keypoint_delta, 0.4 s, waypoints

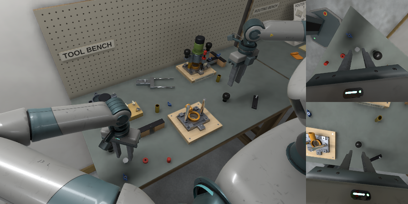R 392 612 740, 0 100 0, 87 0 49, 37. L -109 707 398, 0 100 0, -96 0 28, 39. Base. Camera 761, 0 71 70, 100 0 0

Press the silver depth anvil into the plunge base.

R500500500500500500500500500 L499537500 B500500500
